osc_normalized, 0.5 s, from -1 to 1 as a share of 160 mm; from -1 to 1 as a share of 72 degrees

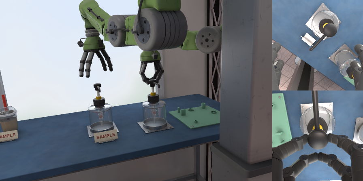R 516 68 217, 0 0 -100, 2 100 0, 28, tips 18 -21 146, 18 23 146, -18 6 141, -18 -5 141. L 518 318 289, 0 0 -100, 65 -76 0, 126, tips 18 74 147, 18 -74 147, -18 -74 147, -18 74 147. Base. Camera -458 411 424, 94 -25 -24, -28 -96 -7

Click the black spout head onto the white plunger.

[0.004, -0.002, 0.037, 0.000, 0.000, 0.000, 0.80, 0.000, 0.000, 0.000, 0.000, 0.000, 0.000, 0.000, 0.000, 0.000, 0.000, 0.000, 0.000, 0.003, 0.000, -0.002, 0.000, 0.000, 0.000, -1.00, 0.000, 0.000, 0.000, 0.000, 0.000, 0.000, 0.000, 0.000, 0.000, 0.000, 0.000, 0.000, 0.000, 0.000, 0.000]
